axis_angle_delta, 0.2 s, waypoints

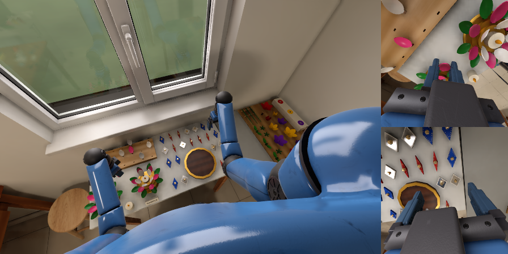R 524 -341 964, 0 0 -100, 0 -100 0, 94. L 449 260 913, 2 -3 -100, -82 -58 0, 24. Base. Camera 97 -23 1705, 52 -18 -83, -33 -94 0

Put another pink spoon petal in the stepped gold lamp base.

right position: 0.0 0.0 0.0
left position: -3.1 1.9 0.0; rotation: -0.03 0.01 -1.00 17.7; gripper: 2.2
